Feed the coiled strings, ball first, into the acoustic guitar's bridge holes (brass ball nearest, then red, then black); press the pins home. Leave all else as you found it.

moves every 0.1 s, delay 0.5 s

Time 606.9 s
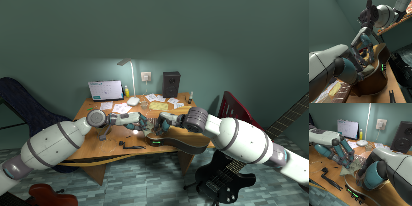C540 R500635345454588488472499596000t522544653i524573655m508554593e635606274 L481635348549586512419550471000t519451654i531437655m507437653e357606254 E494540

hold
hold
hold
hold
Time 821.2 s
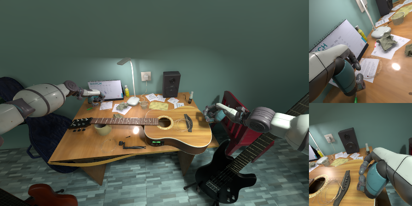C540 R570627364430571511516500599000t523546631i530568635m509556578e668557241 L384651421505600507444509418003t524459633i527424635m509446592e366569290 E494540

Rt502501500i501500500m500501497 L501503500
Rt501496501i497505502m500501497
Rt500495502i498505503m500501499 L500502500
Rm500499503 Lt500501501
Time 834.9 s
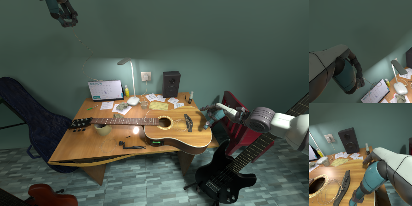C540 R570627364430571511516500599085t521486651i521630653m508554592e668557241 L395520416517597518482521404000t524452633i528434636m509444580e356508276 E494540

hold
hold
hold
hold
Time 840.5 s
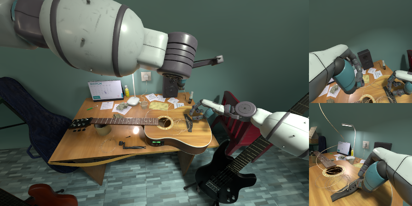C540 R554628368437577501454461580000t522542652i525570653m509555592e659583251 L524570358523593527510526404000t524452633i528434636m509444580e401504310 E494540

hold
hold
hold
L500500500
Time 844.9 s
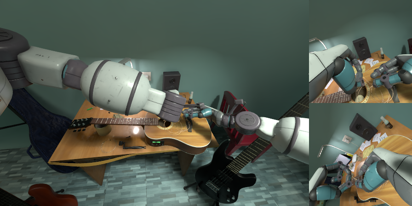C540 R537608352401511496501541591007t521539653i523577655m509555593e666563248 L524605358523593528510526404000t524452633i528434636m509444580e405525317 E494540

hold
hold
R493500499
R486500498
R482501498
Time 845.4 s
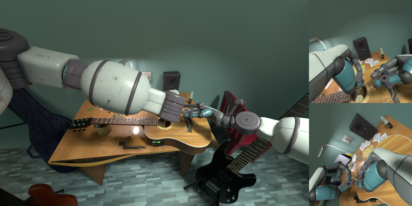C540 R537608352401511496501542591007t521539653i523577655m509555593e666563247 L524605358523593528510526404000t524452633i528434636m509444580e405525317 E494540

R485502499
R490501500
hold
hold
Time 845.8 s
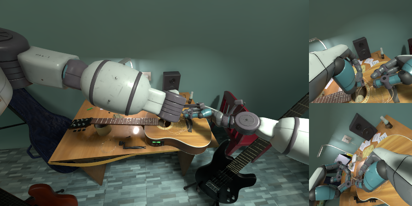C540 R537608352401511496501542591007t521539653i523577655m509555593e665563248 L524605358523593528510526404000t524452633i528434636m509444580e405525317 E494540

R501501499
hold
Rt500504500i501496500
Rt500506500i501495500
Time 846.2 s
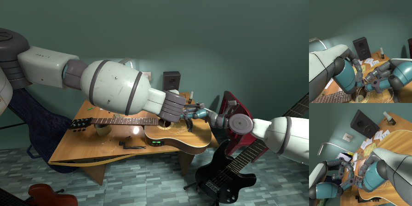C540 R531609351401511496501542591007t521539653i523577655m509555593e664563252 L524605358523593528510526404000t524452633i528434636m509444580e405525317 E494540

Ri501494500
Rt500505500i500495500
Rt500505500i500495500
Ri501494500
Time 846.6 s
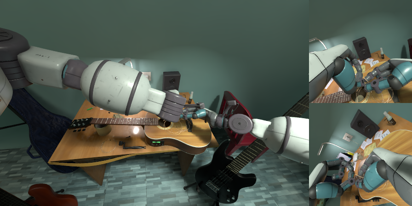C540 R531609351401511496501541591007t521539653i523577655m509555593e664563253 L524605358523593528510526404000t524452633i528434636m509444580e405525317 E494540

Rt500505500
Rt500505500i501495499
Rt500505500i501494499
Rt499506500
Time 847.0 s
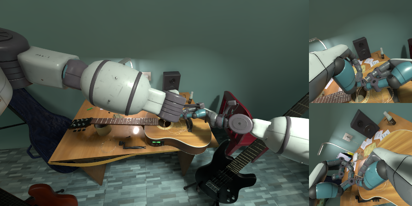C540 R531609351401511496501541591000t522545653i524571655m509555593e664563252 L524605358523593528510526404000t524452633i528434636m509444580e405525317 E494540

Rt500506498i500494498m500500499
Rt501513495i502488496m500500496
Rt502519493i503483494
Rm500500496
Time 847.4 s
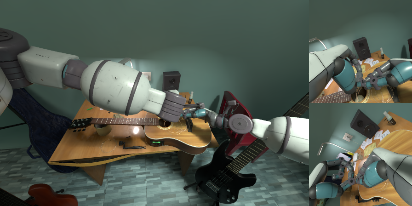C540 R531609351401511496501542591000t522549654i525566655m509555593e664563252 L524605358523593528510526404000t524452633i528434636m509444580e405525317 E494540

Rm500500496
Rm500500496
R500499499m500500496
Rm500500496
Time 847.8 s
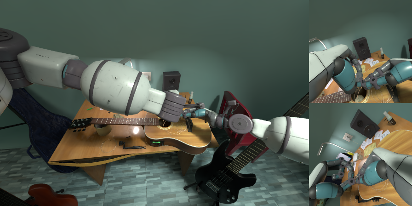C540 R531609351401511496501542591000t521549654i525564655m509555592e664563252 L524605358523593528510526404000t524452633i528434636m509444580e405525317 E494540

Rm500500496
Rm500500496
Rm500500497
Rm500501497
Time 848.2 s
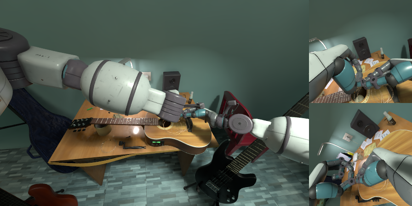C540 R531609351401511496501542591000t522550654i527563655m509555586e664563252 L524605358523593528510526404000t524452633i528434636m509444580e405525317 E494540

R503500500
R506499500
hold
R502499500
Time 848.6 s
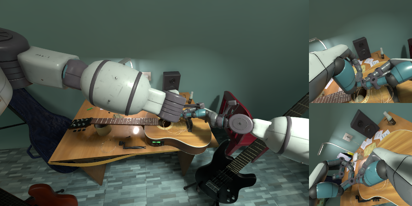C540 R531608351401511496501542591000t522550654i527564655m509555581e664563252 L524605358523593528510526404000t524452633i528434636m509444580e405525317 E494540

hold
hold
hold
hold
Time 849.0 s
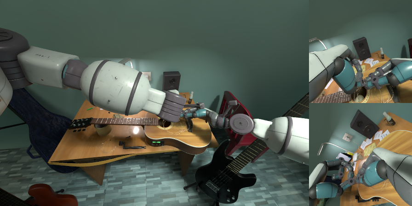C540 R532608351401511496501542591000t522550654i527564655m509556578e665563251 L524605358523593528510526404000t524452633i528434636m509444580e405525317 E494540

hold
Lt500497498i500503498m500501501
Lt500501499i499498499m500501506
Lt500506500i499492499m500500507
Lt500507501i498490500m500500508
Lt500506500i499492500m500499505
Lt500503500m500501506
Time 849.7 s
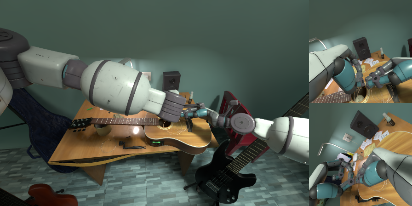C540 R532608351401511496501542591000t522550654i527563655m509556578e665563251 L524605358523593528510526404000t524452634i528434636m509444580e405525317 E494540

hold
Lm500500502
hold
hold
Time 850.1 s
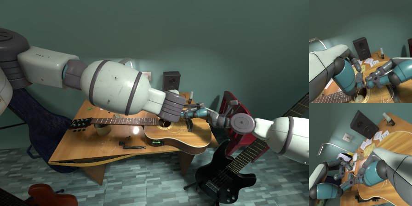C540 R532608351401511496501542591000t521550654i527563655m509556578e665563251 L524605358523593528510526404000t524456633i527428635m509445587e405525317 E494540

hold
hold
L494494498
L483483494
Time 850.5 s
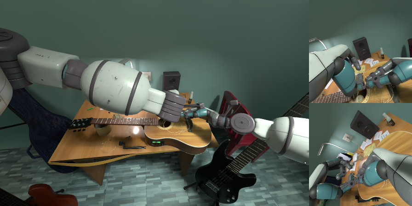C540 R532608351401511496501542591000t521550654i527563655m509556578e665563251 L524605358523593528510526404003t524459633i527424635m509446593e405525317 E494540

R502499500503498499500 L476485494502503501500e474487488
R505499500506496497500e499506497 L478502498505508504500e476495489
R506500501510494494500e500508495 L484523504508512506500e482509493
R504498504513492492500e501504497 L489535509510514507500e486518496
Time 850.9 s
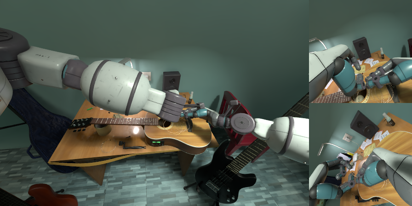C540 R532608351401511496501542591000t521550654i527563655m509556578e665563251 L524605358523593528510526404004t524459633i527424635m509445592e405525317 E494540

R500501503515491491500e497513500 L489543510511515507500e487524497
R499499503516491492500 L489543510511516507500e488525497
R498500501515491492500 L488543509511516507500e486526496
R498498501516491492500 L489542509511516507500e488527496
